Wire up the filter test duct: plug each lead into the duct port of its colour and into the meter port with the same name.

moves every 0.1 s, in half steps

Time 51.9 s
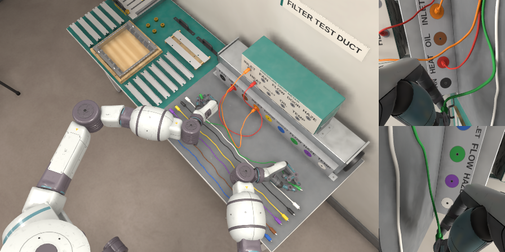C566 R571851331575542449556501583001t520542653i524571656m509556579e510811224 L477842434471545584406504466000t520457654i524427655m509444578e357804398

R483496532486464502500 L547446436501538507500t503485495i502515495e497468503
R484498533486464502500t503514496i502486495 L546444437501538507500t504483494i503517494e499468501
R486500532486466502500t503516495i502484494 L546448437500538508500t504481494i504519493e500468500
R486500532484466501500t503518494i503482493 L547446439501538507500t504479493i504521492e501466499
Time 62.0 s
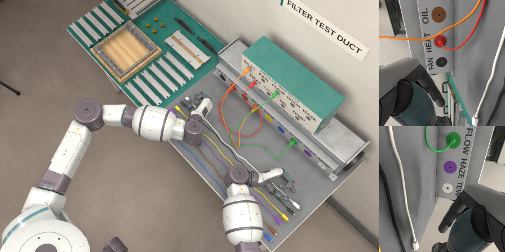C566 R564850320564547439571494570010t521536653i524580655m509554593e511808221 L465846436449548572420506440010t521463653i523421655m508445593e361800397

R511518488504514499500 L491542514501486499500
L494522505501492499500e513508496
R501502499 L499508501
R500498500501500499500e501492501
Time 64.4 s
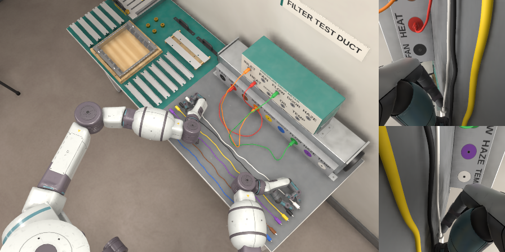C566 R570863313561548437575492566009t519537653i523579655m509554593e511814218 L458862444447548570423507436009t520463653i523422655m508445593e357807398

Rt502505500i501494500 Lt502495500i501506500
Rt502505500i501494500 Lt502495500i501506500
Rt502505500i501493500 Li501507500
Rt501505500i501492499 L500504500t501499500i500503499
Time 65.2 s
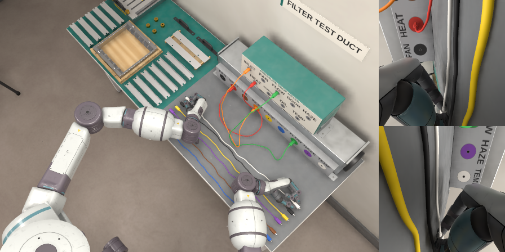C566 R571863313561548437575492566000t521544653i524573656m509554590e511814218 L458862444447548570423508436000t520457653i524428655m508446590e357807398

Rt503521493i504476491m500500496 Lm500500496
Rm500500496 Lm500500496
Rm500500496 Lm500500496
Rm500500496
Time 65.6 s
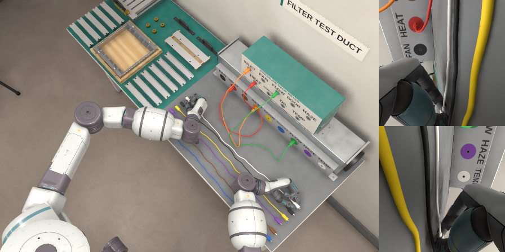C566 R571863313561548437575492566000t520544653i524572656m509554585e511814218 L458862444447548570423508436000t520457653i524428655m508446585e357807398

R499502501 L501502499m500500496
R495492507m500500496 L505490493500502500500
R491480511499496501500 L511476485500504503500m500500497
R485462519496492501500t503518494i504480493m500501497 L518458475500508503500t503483495i503518494m500499497
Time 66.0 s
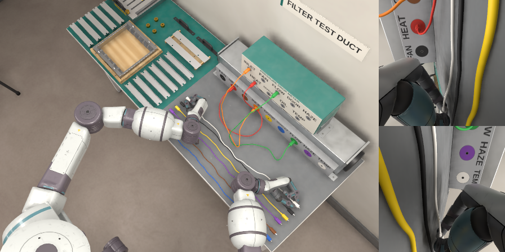C566 R570862315561548437574492567000t520544653i524572656m509554581e511813219 L459860443448548571422507438000t520457653i524429655m509446581e357806398

R483452520493488501500t502512496i502486495 L527448465500512503500t503490497i502512496
R487456525490480501500t502509497i501488496m500502498 L541442453500518503500t502492498i501510497e514466498
R493466522486474502500m500501499e505470490 L553444442501526504500e516464497
R502478520483472502500e505472485 L562452431500532506500e519468494
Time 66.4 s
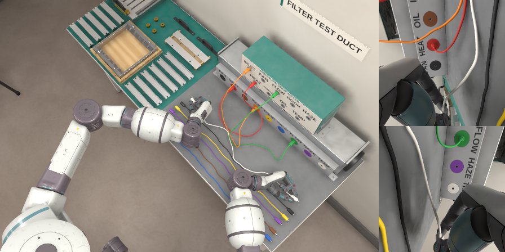C566 R567853320569544442565498576001t520542653i524572655m509556578e512808218 L468848434456546577415506448001t520458653i524429655m509445578e359800398

R506486516483470502500t502512497i502488496e504476480 L565458425500534508500e519474494
R509496513483470502500t502514496i502486495 L565464425500536508500t502489497e519476494
R511498512483468502500t503516495i503484494 L566466424501538507500t502487496i502512496e520476493
R512500511483468502500t503519494i503482493 L568466426500538506500t503485495i503515495e522476491
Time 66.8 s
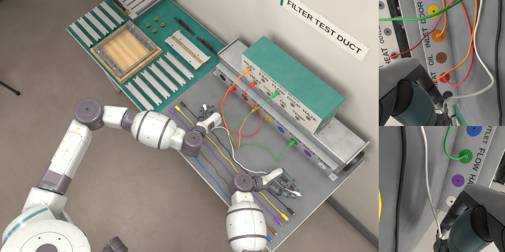C566 R569851323580538453547510588001t520543653i524571655m509556578e512804214 L482840418475544586404500472001t520458653i524429655m509445578e363795396

R514498509483470502500t503521494i503480493 L568464426500536506500t503483495i503517494e522478491
R512502511483470502500t504523493i504478492 L568466426498538507500t503482494i503519493e523476490
R512502511483468502500 L568468426500538508500t503480493i503521492e525474489
R514498509483468502500t504521492i504477491 L567464428500538506500e526474487
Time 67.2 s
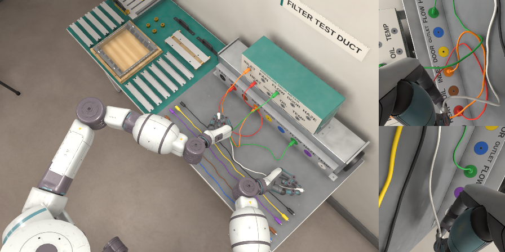C566 R572851326588533467527522594000t520544653i525572656m509556578e513801209 L497833403496543590400495498000t520457653i524429655m509445578e369789394

R514500509484468503500 L568468426500538506500e526480487
R514500509484468503500 L567466428500538506500e528478486
R515498508483470502500 L567464431501538507500e525474486
R514498509483470502500 L566466430500538508500e528472483
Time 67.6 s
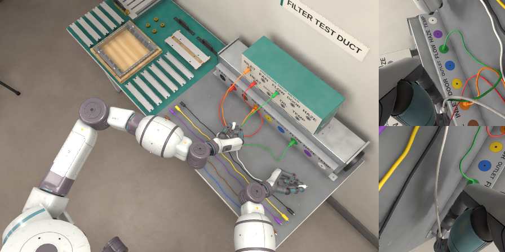C566 R575851328593532482507533594000t520543653i524572655m509556578e513798204 L511827389516543589403491522000t520457653i524429655m509445578e375785391

R515498511483468502500 L567464428498538507500e529474482
R514500509481468503500 L569466430498538507500e532474479
R515502508481470503500 L570466434500538506500e535474476
R518498511481470503500 L579466447500538506500e540474472
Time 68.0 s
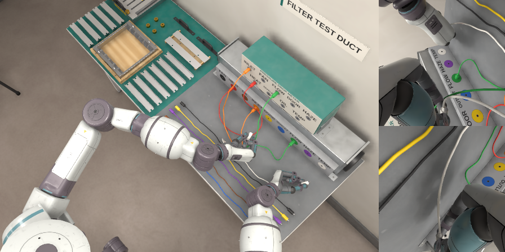C566 R578851331595531498487545588000t520543653i524572655m509556578e513793202 L526820374537544582413485547000t520457653i524429655m509445578e382779386

R516500512481468503500 L587470465498536507500e546474467
R518500514483468502500 L595478495500532506500
R522502515484470503500 L599482521500526506500
R529506520484470503500 L594492545500520503500
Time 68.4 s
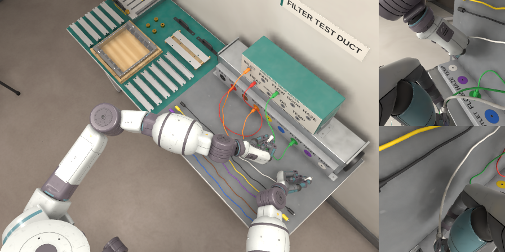C566 R582851335592534517465557575000t520543653i524572655m509556578e512787203 L548814368554546570429481567000t520457653i524429655m509445578e393775378

R533508524483472502500 L586494557499514501500
R535512530486476502500t504520494i503480493 L571500560499510501500e550526463
R537514532490482501500t504517495i503482494e498504548 L558500553500508500500e549524464
R533514527493488501500t503511497i502488496 L542502540
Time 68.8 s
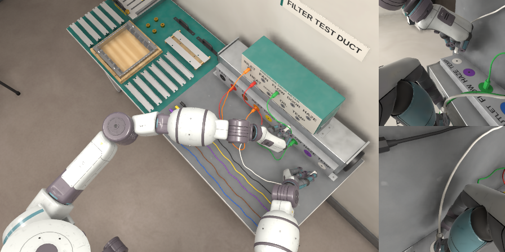C566 R589854341588538529453563562000t520543653i524572656m509556578e512786212 L563813379559548565435480573000t520457653i524429655m509445578e404779370

R524508521496492501500t503510497i502489496 L530502530501502499500
R512506511497496500500 L515500516
hold
L500498500t503486496i503516495m500499500
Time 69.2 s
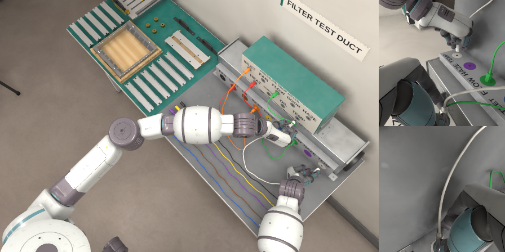C566 R593855344587538532450564558001t521543653i524572655m509556578e512788216 L568813383560547565436480574000t520457653i524429655m509445578e408782366

Lt502492498i501510497
Lt502491498
Li501511497
R504502502501498499500 L503500503500498500500
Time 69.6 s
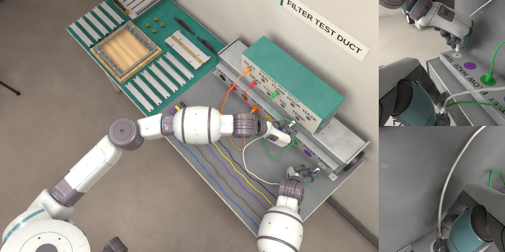C566 R593855344587538532451564558001t521543653i524572655m509556578e512788216 L567813383560547565436480574001t520458653i524429655m509444578e408782367

R507502505504498496500 L508496506500494500500
R508502506504498496500 L511496506499492501500
R508500506 L511498506
R510500508501500499500 L508502509
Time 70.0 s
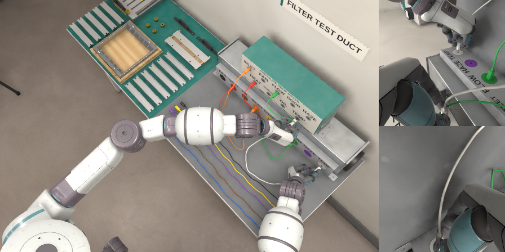C566 R594855345587536534451564559001t521543653i524572655m509556578e512789216 L569812384557548567433480571002t520458653i524429656m509444578e411782364

R511502509 L509502510
R510502508 L509502510
R508502503t502512497i502488497 Lt502486496i502514495
Rt502514496i502486496 Lt502484496i503516495
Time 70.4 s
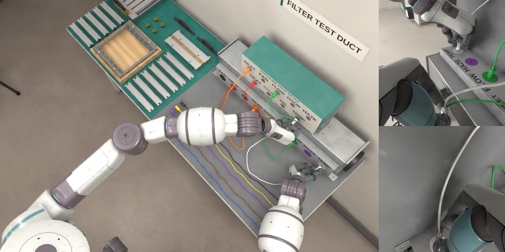C566 R595855346587535534451564560001t521543653i524572655m509556578e512790218 L570812385557548567433480572001t521459653i524430655m509444578e412783362

Rt502516495i502484495 Lt502482495i503517494
Rt502518494i503481493 Lt502480494i503519493
Rt502520493i503480492 Lt503478492i504522491
Rt503522492i504478491 Lt503477492i504523491
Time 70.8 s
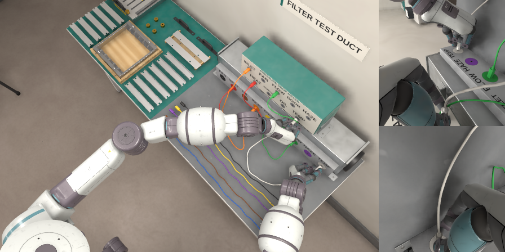C566 R595855346587535534451564560000t521543653i524572655m509556578e512790218 L570812385557548567433480571001t521458653i525430656m509444578e412783362

hold
hold
Rt503521493
Rt503527490i504472488 Lt504472490i505528488
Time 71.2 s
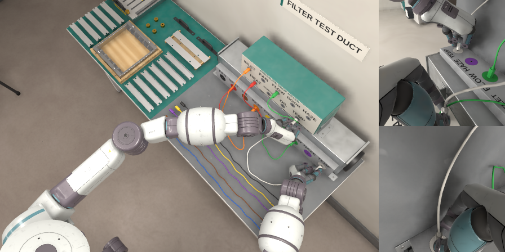C566 R596855346587535534451564560000t521544653i525572655m509556578e512790218 L570812385557548567433480571000t520458653i524430655m509444578e412783362

R507502505t504533487i505467485 L505504509500502500500t505466486i507534484
R510504505499498501500t504533486i505466484 L505504512500504500500
R511504506t505533486 L506504513500504500500i506534483
R512506508 L508506515500504500500t505465486i507534483
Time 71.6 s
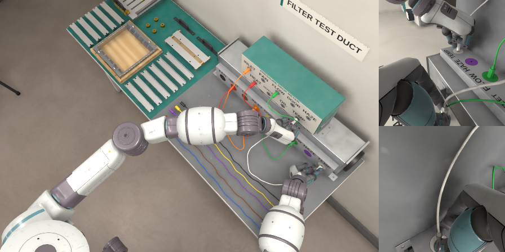C566 R596855346587536534451564559000t520544653i525572655m509556578e512791219 L570812385558548566434480573000t520457653i524430655m509444578e413784362

R512506508 L511508515
R514506509 L511510515
R517506509 L513510515
R518508511 L513510518
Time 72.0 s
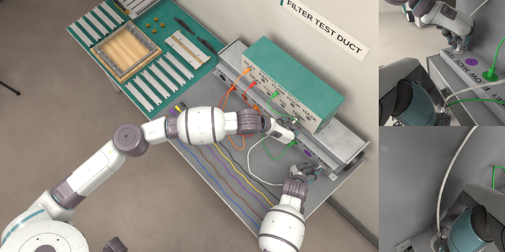C566 R597855347587536534451564559000t520545653i525572655m509556578e512791220 L571812386559548565435480574000t520457653i524430655m509444578e413785361

R518508511 L513510518
R515508508 L513510515
R515508508
R514508509 L509508513
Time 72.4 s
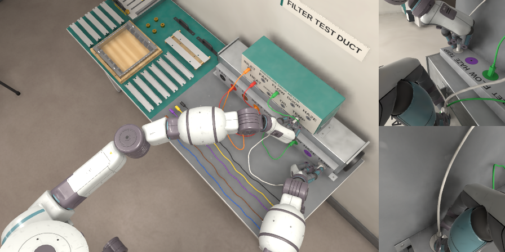C566 R597855347587536534450564559000t520545653i525572655m509556578e511792221 L571812386559548565435480573000t520457653i524430655m509444578e414785360

hold
hold
R512506505t503522492i503477491 L508506512t505466486i506532484
R511506503t501505499i501494499 L505506509t504478492i504521491m500500502
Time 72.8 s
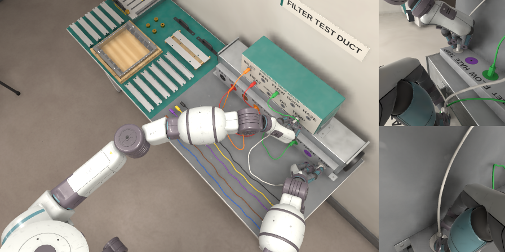C566 R597855347587536534451564559000t520544653i524572655m509556578e511792220 L571812386559548565435480573000t520457653i525430655m509444578e414785361

R508504503t500499500i501500500e500494503 L504504507t502495498i500502498m500501507
R506504500i501500500 L501504504t501505500i498491499m500500510
R503502500t500499500i500500499 L500504503t501507500i498491499m500500508
R499500496i500500499 L497500500t501507501i498492500m500500503
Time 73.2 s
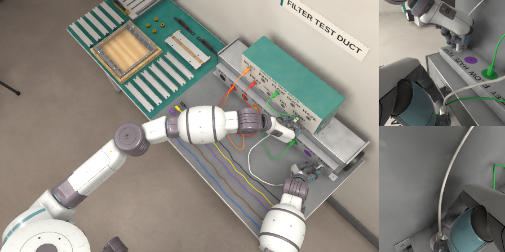C566 R597855348587536534450564559003t520542653i525574656m509556578e512790220 L571812387559548565435480573007t521461653i524423654m509444588e413785362

R491494490t501497500i500503500 L488496489i499496501m500500503e488482514
R482486484500502500500t502494500i499507500m500499505 L476494479500498500500t500501500i500500501
R470474476503504500500i498507499m500498509 L462492470500496500500t500499500
R461468468506508500500t501497500m500499510 L451490461500496500500m500501502
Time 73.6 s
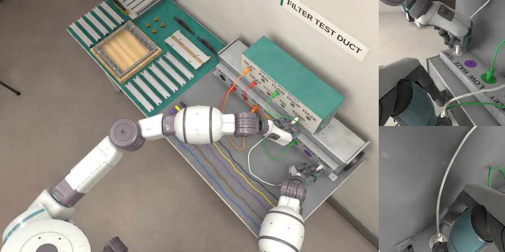C566 R594852344587536533451564560010t521537653i524580655m509554583e512787215 L567812383558547566434480572011t521464653i523420655m509444591e408780366

R452464462508514500500i499500499m500500507 L439490453500494500500
R446468458511520501500i500498500m500500505 L426490445499492499500
R447474462514526501500m500500503e498484448 L415492447499490499500m500500501e436458542
R453484469516530499500t500501500m500500503e499498460 L407496457499484499500e434466540
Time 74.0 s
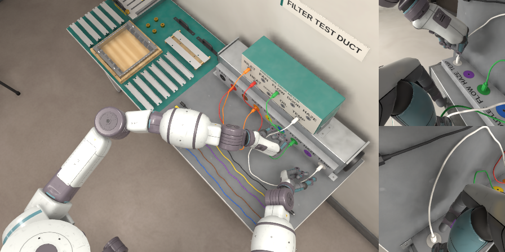C566 R585846336591534526459559569011t521536653i523581654m509554591e512782202 L555810374556547569431481569010t521463653i523420655m509445592e395772375

R463492480518530500500 L405502478499478496500e440478538
R470500481518532500500 L404514501499472496500
R475502487518532500500 L409518525499468496500
R475504487517532498500 L416526544499464496500
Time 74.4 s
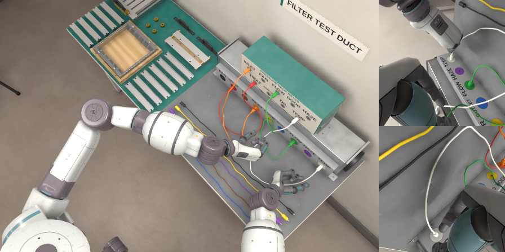C566 R576844331595531507478548585010t522537653i523580655m509554593e512786198 L532811372543545578418484555010t521463653i523420655m509445593e383770384

R477504489517530498500e501518501 L421528558499462493500e459518526
R475504487518530500500e502526509 L425528563500462494500e462516524
R475502487518532500500e502526511 L425528563500462494500e465516521
R477504486517532498500e502524517 L426530564500460494500e468518518
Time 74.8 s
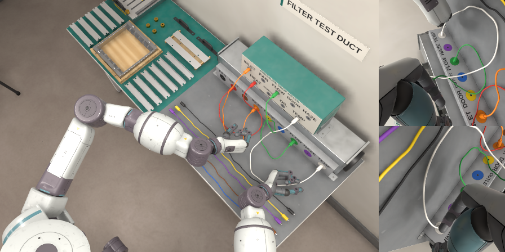C566 R571845327595531490498537593010t522537653i523580655m509554593e513792199 L515817384524544586406489532010t521463653i523420655m509445593e374774389

R477504489517532498500e500518518 L424530565500460494500e471520521
R477504489517530498500e500518521 L426530564500462494500e474520518
R477502489517530498500e500516524 L424528565500462494500e472518517
R475504487517532498500e502516526 L424530565500462494500e475520511
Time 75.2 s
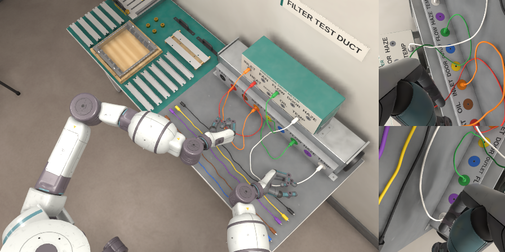C566 R566845324591532473519524595010t522537653i523580655m509554593e513795203 L498823397503544590400494506010t521463653i523420655m509445593e367778393

R478504488518532500500 L426528567500462494500e474518513
R478504488517532498500 L426530567500462494500e480520510
R478500488517532498500 L426528567502460493500e475520511
R477506486516532499500 L424534565500460494500e480524510
